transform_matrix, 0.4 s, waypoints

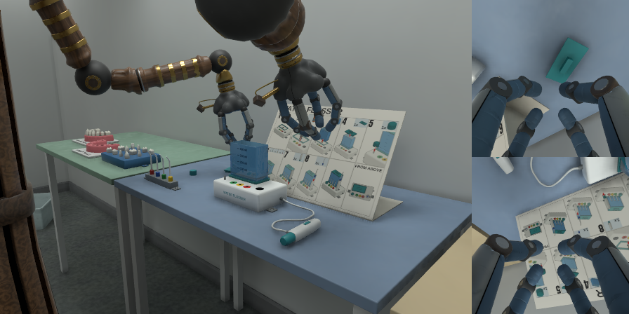R 583 -354 232, 47 -11 -87, 83 40 40, 38, tips 0 -29 179, 29 0 179, 0 29 179, -29 0 179. L 703 55 134, 18 -14 -97, -1 99 -15, 42, tips 0 31 179, 31 0 179, 0 -31 179, -31 0 179. Base. Camera -166 -859 365, 66 71 -23, 73 -68 -1
right matrix: -0.306 0.825 0.475 0.583 0.910 0.400 -0.110 -0.354 -0.281 0.398 -0.873 0.232; gripper: 0.038; thumb: 0.000 -0.029 0.179; index: 0.029 0.000 0.179; middle: 0.000 0.029 0.179; ring: -0.029 0.000 0.179
left matrix: -0.984 -0.013 0.178 0.703 -0.039 0.989 -0.142 0.055 -0.175 -0.146 -0.974 0.134; gripper: 0.042; thumb: 0.000 0.031 0.179; index: 0.031 0.000 0.179; middle: 0.000 -0.031 0.179; ring: -0.031 0.000 0.179
base: 0.000 0.000 0.000

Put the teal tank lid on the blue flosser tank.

right thumb: 0.000 -0.028 0.179
left matrix: -0.910 0.415 -0.004 0.730 0.415 0.910 0.001 0.083 0.004 -0.001 -1.000 0.055; gripper: 0.043; thumb: 0.000 0.032 0.179
